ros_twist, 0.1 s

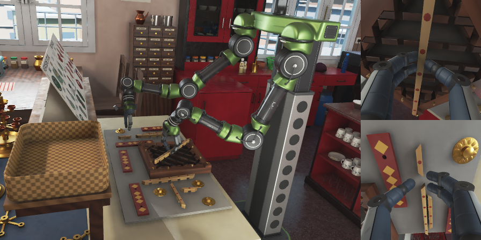R 682 -289 89, 0 0 -100, 0 -100 0, 19, tips 0 -18 145, 12 18 147, -12 17 147. L 521 12 83, -5 5 -100, 68 -73 -8, 6, tips 0 12 144, 12 -11 146, -12 -11 146. Base. Camera 961 1331 808, -31 -87 -37, -95 31 8

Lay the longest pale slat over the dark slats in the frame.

right_twist: {linear: {x: 0.000, y: 0.000, z: 0.000}, angular: {x: 0.00, y: 0.00, z: 0.00}}
right_gripper: {position: 0.019}
right_thumb: {thumb_x: 0.000, thumb_y: 0.000, thumb_z: 0.000}
right_index: {index_x: 0.000, index_y: 0.000, index_z: 0.000}
right_middle: {middle_x: 0.000, middle_y: 0.000, middle_z: 0.000}
left_twist: {linear: {x: 0.000, y: 0.000, z: 0.000}, angular: {x: 0.00, y: 0.00, z: 0.00}}
left_gripper: {position: 0.000}
left_thumb: {thumb_x: 0.000, thumb_y: 0.000, thumb_z: 0.000}
left_index: {index_x: 0.000, index_y: 0.000, index_z: 0.000}
left_middle: {middle_x: 0.000, middle_y: 0.000, middle_z: 0.000}
cmd_vel: {linear: {x: 0.000, y: 0.000}, angular: {z: 0.00}}
